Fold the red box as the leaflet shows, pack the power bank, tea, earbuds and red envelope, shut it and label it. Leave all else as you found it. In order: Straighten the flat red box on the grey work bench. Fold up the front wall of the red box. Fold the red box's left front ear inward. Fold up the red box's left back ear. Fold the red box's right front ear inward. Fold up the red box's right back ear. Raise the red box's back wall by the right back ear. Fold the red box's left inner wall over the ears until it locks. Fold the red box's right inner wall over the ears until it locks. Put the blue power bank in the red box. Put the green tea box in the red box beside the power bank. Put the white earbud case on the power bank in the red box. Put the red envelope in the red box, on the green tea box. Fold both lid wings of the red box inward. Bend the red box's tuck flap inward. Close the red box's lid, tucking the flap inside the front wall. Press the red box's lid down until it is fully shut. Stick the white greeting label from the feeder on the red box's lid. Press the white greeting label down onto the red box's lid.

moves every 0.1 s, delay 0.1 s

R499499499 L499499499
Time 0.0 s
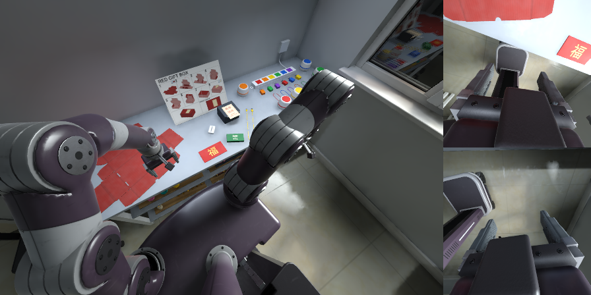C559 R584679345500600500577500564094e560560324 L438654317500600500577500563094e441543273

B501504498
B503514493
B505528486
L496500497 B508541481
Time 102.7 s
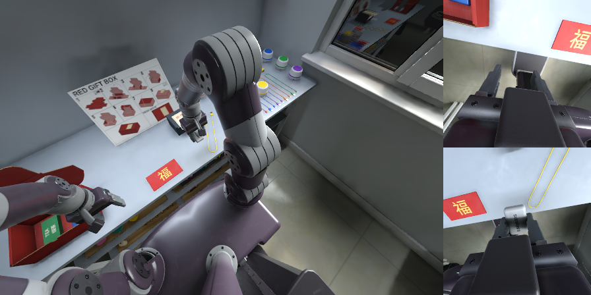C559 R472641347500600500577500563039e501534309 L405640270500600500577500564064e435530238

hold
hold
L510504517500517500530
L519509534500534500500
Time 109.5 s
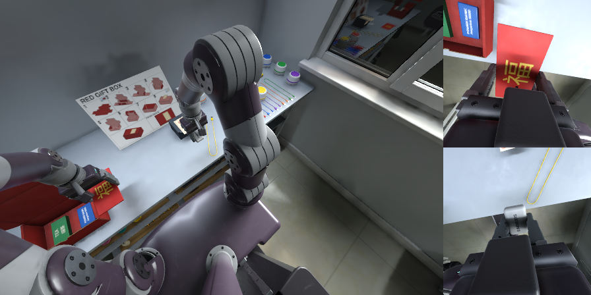C559 R473640347500600500577500563039e502533308 L391639287500600500578500563084e425534250

R500477499e500478500 L500477500e500478500
R500477500e500478500 L500477500e500478500
R501478499e500478501 L501478499e499478500
R501478499e500478500 L501478499e500478500
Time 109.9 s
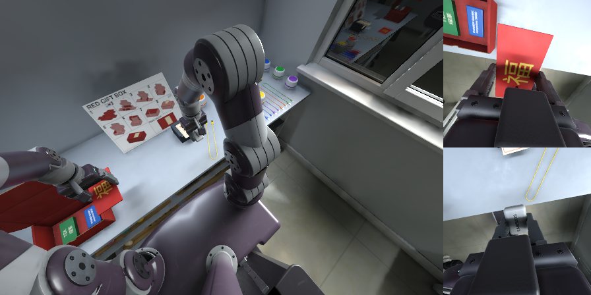C559 R472640347500600500577500563039e502533308 L391639288500600500578500563084e425534250

R501477499e500478500 L501477499e500478500
R501477499e500478500 L501478499e499478500
R501477499e500478500 L501478499e499478500
R500477500e500478500 L500477499e500478500
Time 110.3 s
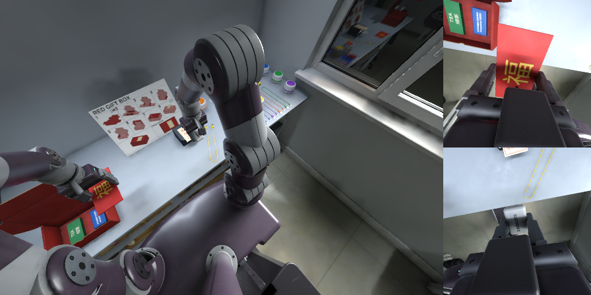C559 R473640347500600500577500563039e502533308 L391639288500600500578500563084e425534250

R500481499e499479502 L500480499e499479501
R501486499e497481504 L501486499e497482503
R501492499e498489503 L501492499e498489502
hold
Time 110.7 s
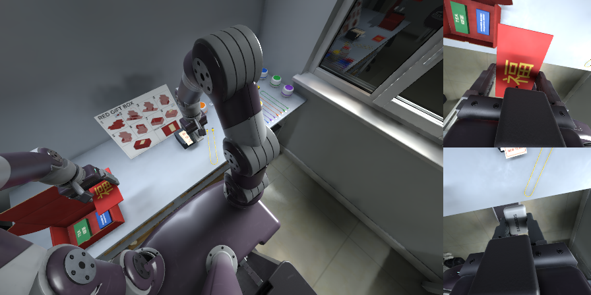C559 R472641347500600500577500563039e502534309 L391640288500600500578500563084e424535251

hold
hold
hold
hold
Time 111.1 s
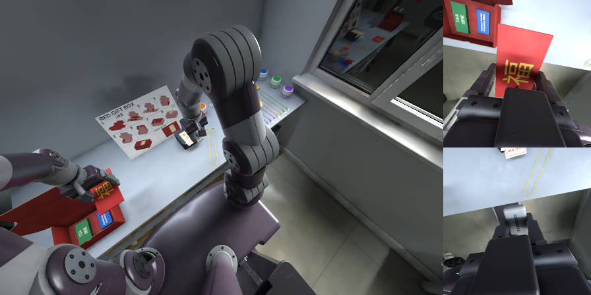C559 R472642347500600500577500563039e502534309 L391641288500600500578500563084e424535251

B500502500
B499508500
B498518499
B498527498
